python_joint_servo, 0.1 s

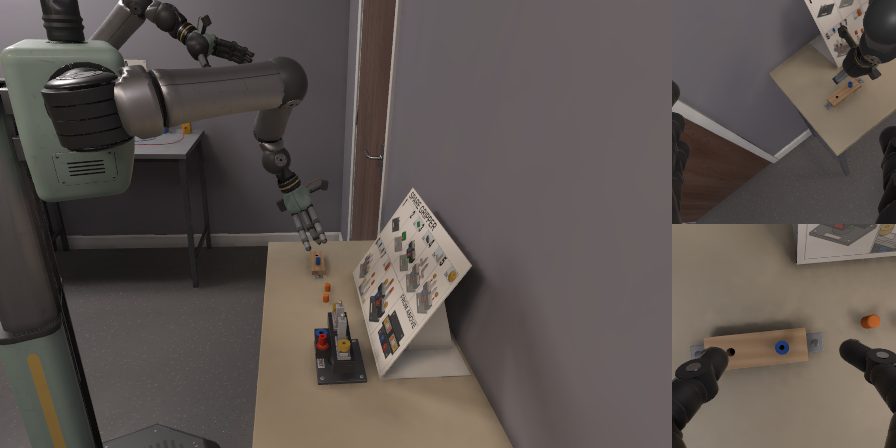R joints 97 -6 -123 85 -72 -14 -64, 575 -10 121, 41 -24 -88, -41 -91 6, 75, tips 0 -48 145, 23 103 129, 0 45 146, -23 103 129. L joints -36 83 84 131 -70 27 165, 449 309 527, 61 -56 -56, -79 -48 -38, 126, tips 0 76 145, 23 -74 147, 0 -74 147, -23 -74 147. Torso joints 865. Camera 77 -1025 657, 44 80 -41, 88 -47 3
right.servo_j([1.699, -0.107, -2.148, 1.481, -1.255, -0.242, -1.123])
right.gripper.move(0.075)
right.move_thumb(0.000, -0.048, 0.145)
right.move_index(0.023, 0.103, 0.129)
right.move_middle(0.000, 0.045, 0.146)
right.move_ring(-0.023, 0.103, 0.129)
left.servo_j([-0.635, 1.448, 1.460, 2.294, -1.220, 0.464, 2.874])
left.gripper.move(0.126)
left.move_thumb(0.000, 0.076, 0.145)
left.move_index(0.023, -0.074, 0.147)
left.move_middle(0.000, -0.074, 0.147)
left.move_ring(-0.023, -0.074, 0.147)
torso.move(0.865)

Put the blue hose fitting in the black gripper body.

right.servo_j([1.692, -0.107, -2.153, 1.477, -1.249, -0.247, -1.126])
right.gripper.move(0.076)
right.move_thumb(0.000, -0.049, 0.145)
right.move_middle(0.000, 0.044, 0.147)
right.move_ring(-0.023, 0.102, 0.129)
